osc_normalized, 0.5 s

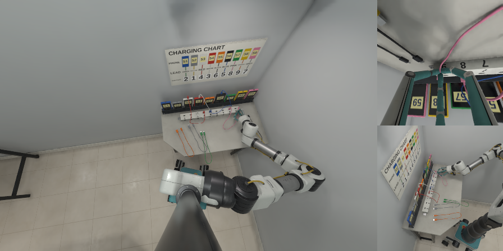R 622 -291 39, 73 11 -67, 21 91 37, 2, tips 0 -7 200, 8 3 200, -5 4 201. Base. Camera 36 1 1080, 35 8 -93, 20 -98 -1

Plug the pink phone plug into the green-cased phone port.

[-0.012, -0.005, 0.052, 0.000, 0.000, 0.000, 0.85, 0.000, 0.027, -0.013, -0.038, -0.019, -0.020, 0.045, -0.018, -0.017, 0.000, 0.000, 0.000]
